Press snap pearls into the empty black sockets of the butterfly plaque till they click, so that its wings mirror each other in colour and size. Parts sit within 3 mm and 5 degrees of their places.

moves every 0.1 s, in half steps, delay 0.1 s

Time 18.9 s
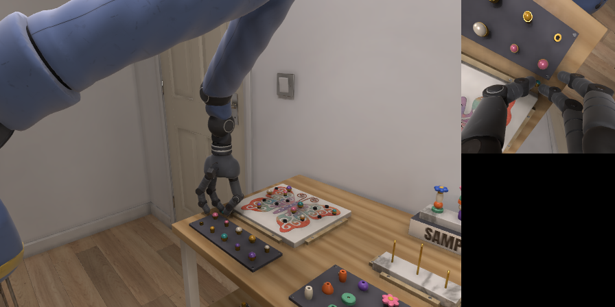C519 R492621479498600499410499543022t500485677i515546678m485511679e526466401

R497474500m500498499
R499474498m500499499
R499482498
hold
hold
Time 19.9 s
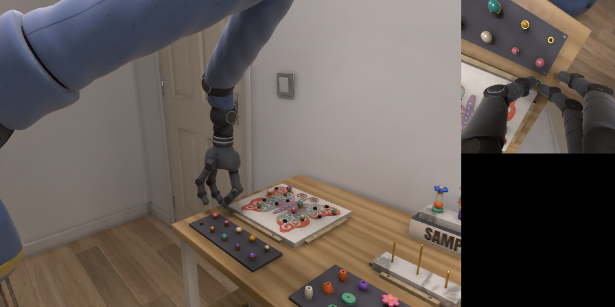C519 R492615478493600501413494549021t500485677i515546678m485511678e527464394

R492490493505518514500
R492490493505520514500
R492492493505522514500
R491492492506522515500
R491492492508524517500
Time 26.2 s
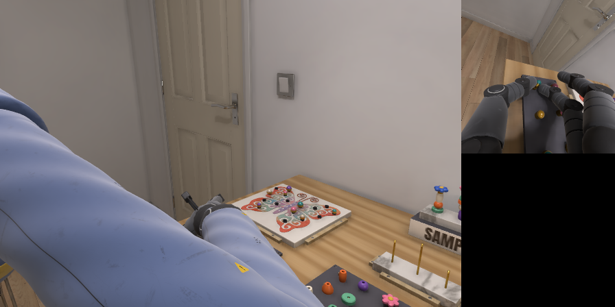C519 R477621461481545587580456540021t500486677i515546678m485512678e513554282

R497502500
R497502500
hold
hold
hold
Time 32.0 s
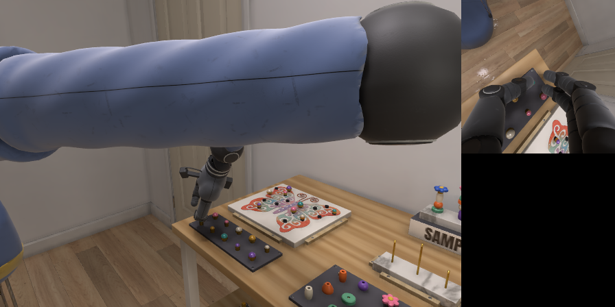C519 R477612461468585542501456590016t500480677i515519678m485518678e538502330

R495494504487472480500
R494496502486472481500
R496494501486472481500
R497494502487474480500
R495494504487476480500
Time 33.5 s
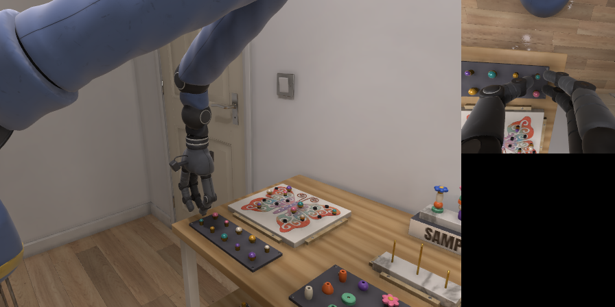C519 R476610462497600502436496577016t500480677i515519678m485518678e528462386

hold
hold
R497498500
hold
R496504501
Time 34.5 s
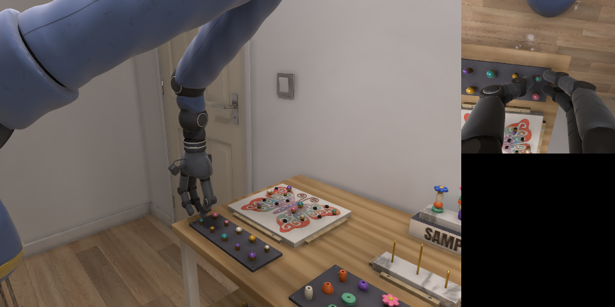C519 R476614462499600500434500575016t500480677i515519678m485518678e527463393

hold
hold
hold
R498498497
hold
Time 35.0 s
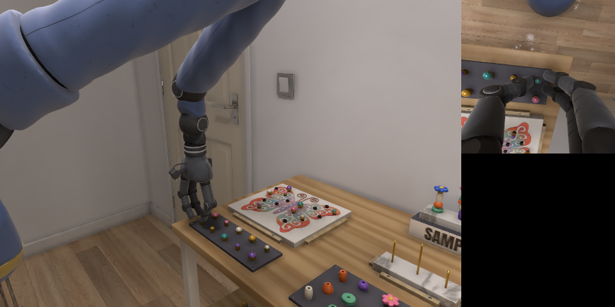C519 R476616462499600500434499575016t500480677i515519678m485518678e527464393

hold
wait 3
R497510500
R497522500e509524508
R499522498e509524508
R500512500e507516502
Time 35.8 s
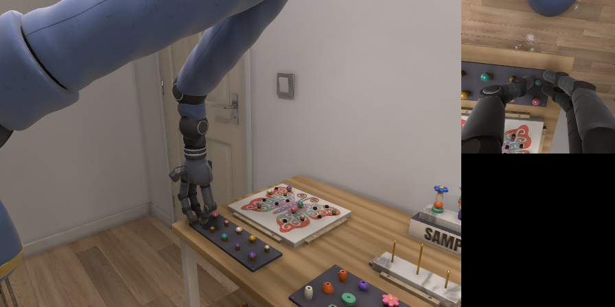C519 R476619462499600500434500575016t500480677i515519678m485518678e527466394

R497504500e504510499
Re503508498
hold
hold
Rt500505500i500495500m500496500
hold
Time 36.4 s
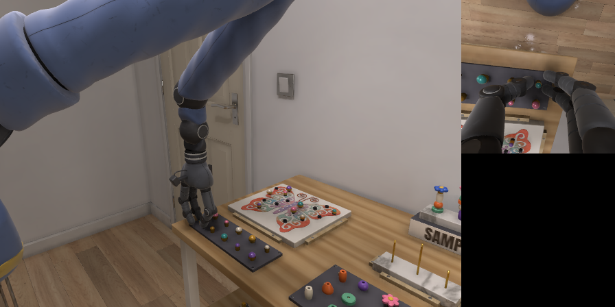C519 R476621462499600500434500575016t500480677i515519678m485518678e528467395

Rt500505500i500495500m500496500
Rt500505500i500494500m500496500
Rt500505500i500495500m500495500
Rt500500499i500494500m500501500
Rt500502499i500499499m500499499
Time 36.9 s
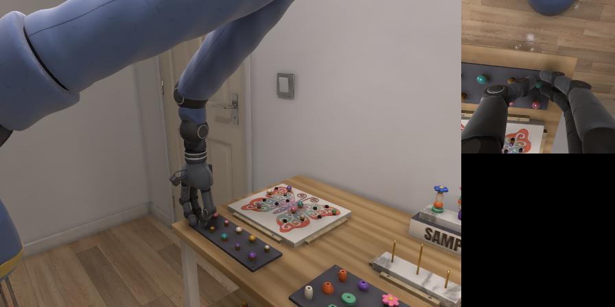C519 R476621462500600500434500575004t500486677i515511678m485514679e528467395

Rt500504498i500498498m500496498
Ri500499499
hold
hold
R497486500
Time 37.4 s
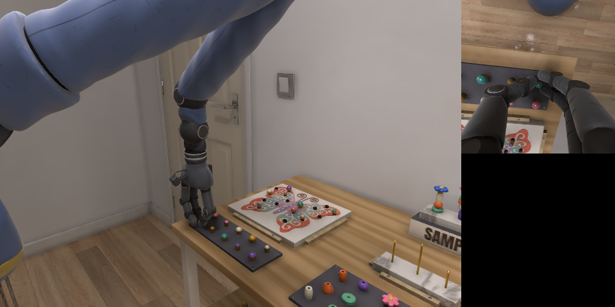C519 R476621462499600500434500575002t500487676i515508677m485515678e528467395

R500472500
R508458507
R519452518
R539460536
R558474551
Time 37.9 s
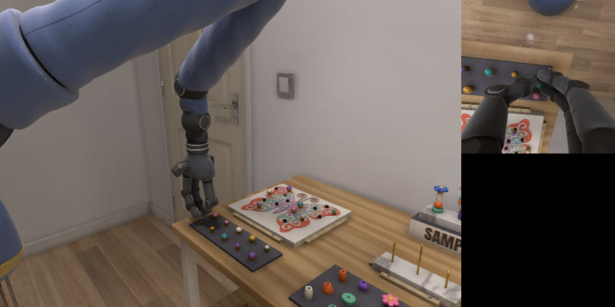C519 R479612465499600500434499575002t500487676i515508677m485515678e527462391

R570488560e500506510
R572496563e500512517
R574498562e500512523
R574496562e498510527
R572496563
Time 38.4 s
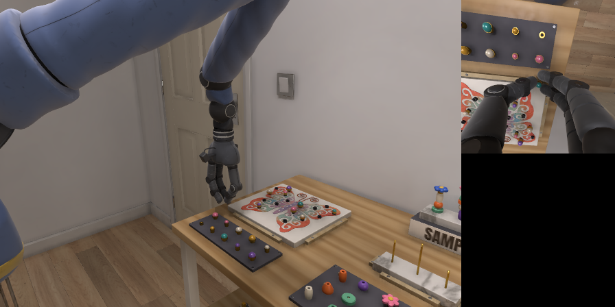C519 R496611479499600500434499575002t500487676i515508677m485515678e526463394

R572498563
R572498563
R573496565503498498500
R575498564
R574498562
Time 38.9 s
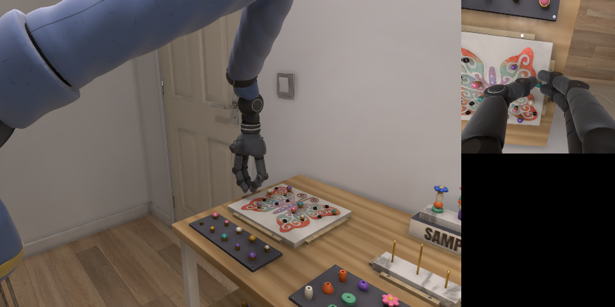C519 R519611498499600500433499574002t500487676i515508677m485515678e523465407

R569498559
R562500553
R549506543
R536512531
R518516517
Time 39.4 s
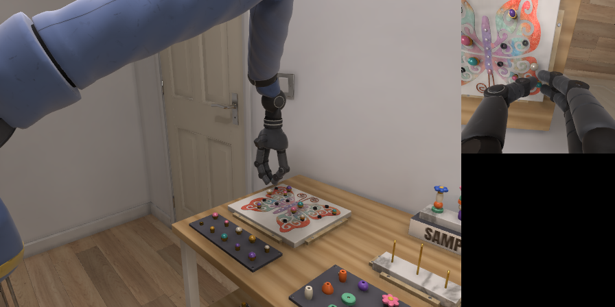C519 R535612512499600500433499574002t500487676i515508677m485515678e520469418

R504518505
R497512500
R497504500
R497500500
hold
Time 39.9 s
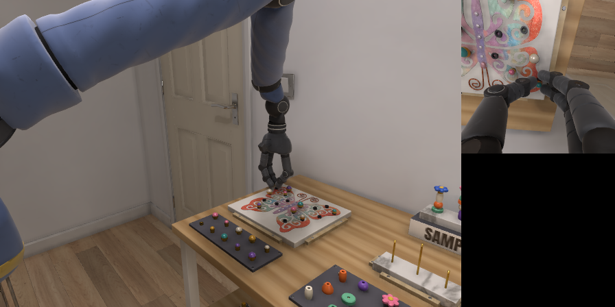C519 R537616513500600500433499574002t500487676i515508677m485515678e520471419

hold
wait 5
R498498497
R496500495
R496502495
R498504497
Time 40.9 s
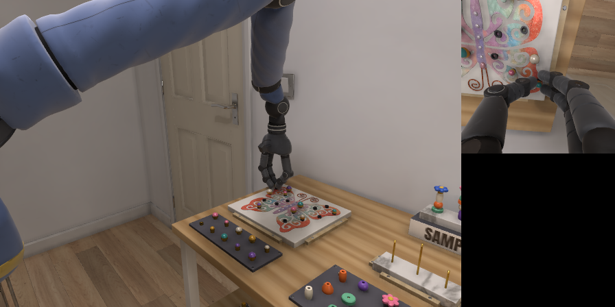C519 R537617513500600501433499574002t500487676i515508677m485515678e521471419

hold
R499500498
R497498500
hold
hold
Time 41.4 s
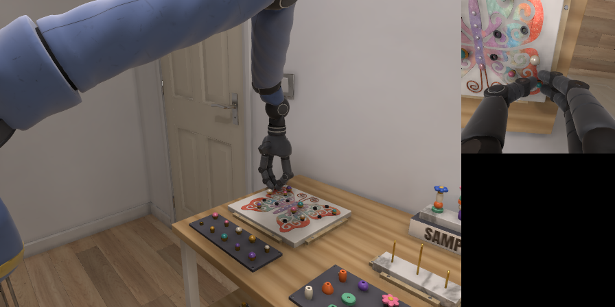C519 R537618513500600501433499574002t500487676i515508677m485515678e521472419

hold
R499498498t500501500m500497499
Rt500499500m500499500
Rt500498500i500502500m500502500
R497494500t500497500i500503500m500503500e504514505
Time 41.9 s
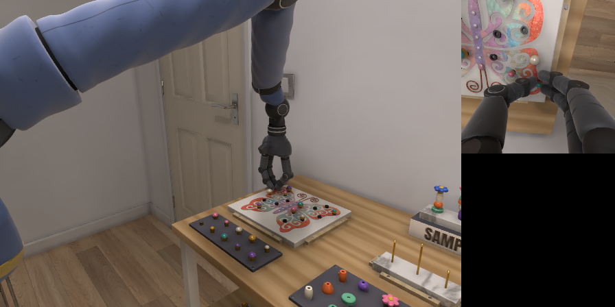C519 R537618513500600501433499574003t500486676i515508677m485515678e521472419

R497490500t500496500i500504500m500504500
R497488500
R496490498i500505500m500500499
Ri500505501m500498500
hold
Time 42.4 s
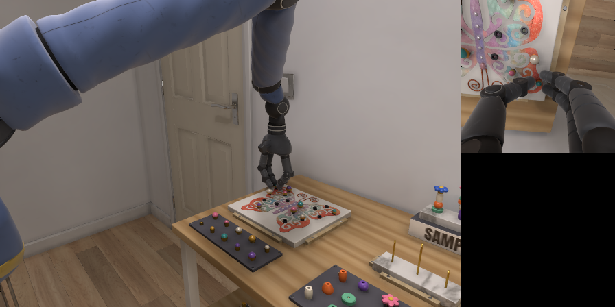C519 R537616513500600501433499574011t500482676i515512677m485519678e521472418

Rt500499500m500499500
Rt500504500i500496500m500496500
Ri500495500m500495500
R498496501i500495500m500495500
Rt500504500i500495500m500495500
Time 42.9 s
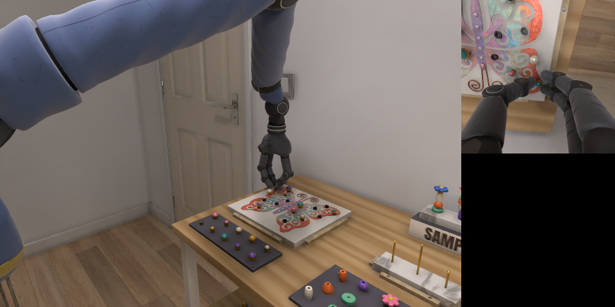C519 R537616513500600501433499574004t500486676i515512678m485513678e521472418

Rt500504500i500495500m500495500
Rt500504500m500495500
Rt500502499i500499499m500497499
Rt500503498i500499499m500496498
R499500498t500506498i500496499m500494498
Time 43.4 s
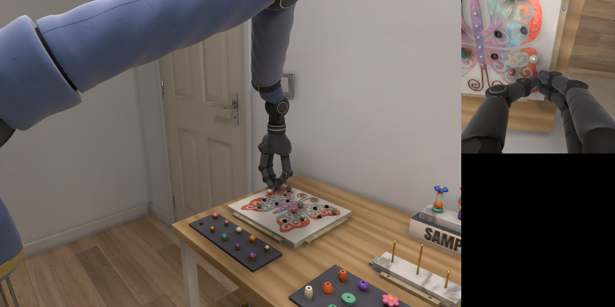C519 R537616513500600501433499574000t500488676i515508677m485510679e521472418

R499504498m500494498
R497510500
R497514500
R496518498
hold
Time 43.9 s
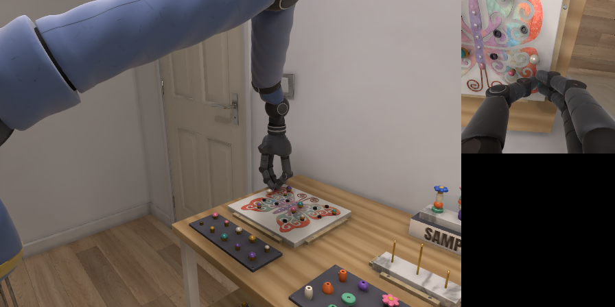C519 R537617513500600501433499574000t500489676i515504677m485510678e521472419

R496516498
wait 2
R496498498t500503499m500496499
R496480495t500501500m500498500
R487466480498504501500t500499500i500501500m500501500
R475456459500506500500t500498500i500503500m500502500
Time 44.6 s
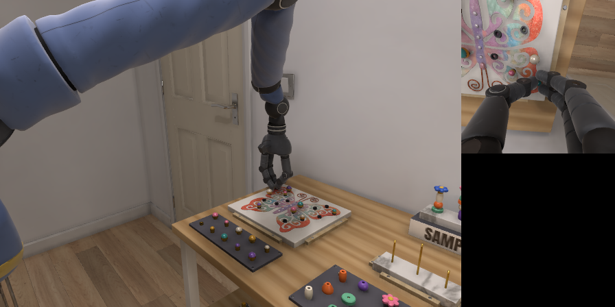C519 R537616513500600501433499574000t500489676i515504677m485511679e521472418

R463464433500506500500t500496500i500505500m500503499
R453480417500506500500t500488500i500515501m500511500
R451494411498506501500t500490500i500515501
R451498411498506501500t500492500
R451498411498506501500m500503500
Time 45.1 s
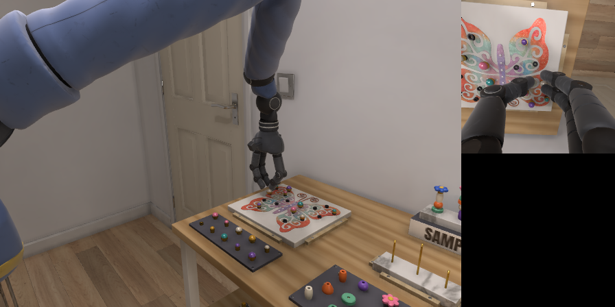C519 R527610494500600501438499578018t500479676i515518678m485520678e526465397

R450496410498506501500e521508427
R451496411498506501500e519512428
R451496411498506501500e517512430
R451496411497506500500e516512431
R450498413497506500500e514514432
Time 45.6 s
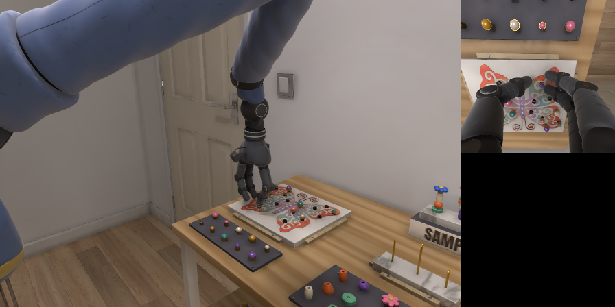C519 R514610470500600501442499582022t500477676i515521678m485522678e531466376

R452502416498506501500e511516432
R456504421498506501500e511520437
R465512436498506501500
R474520455
R485522476
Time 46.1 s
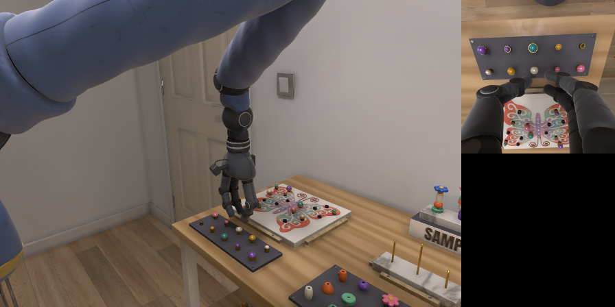C519 R504613451500600501447499585022t500477676i515521678m485522678e534471362

R493516490
R498508497
hold
hold
R497496500
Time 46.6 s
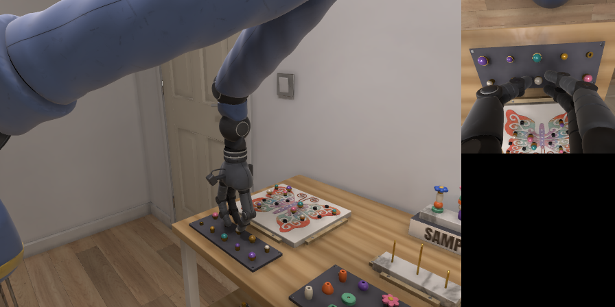C519 R503616448499600500447499585022t500477676i515521678m485522678e534472362

R497498500
R497512500
R496524498
R496522498
R497512500
hold
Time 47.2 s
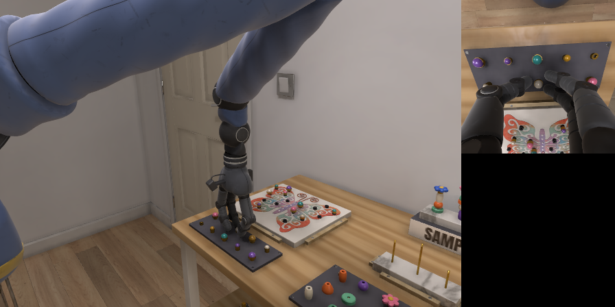C519 R503620448500600500447500585022t500477676i515521678m485522678e535473364

hold
hold
R499498498t500505500i500495500m500494500
R499500498
Ri500495500m500494500
Rt500505500i500495500m500499500
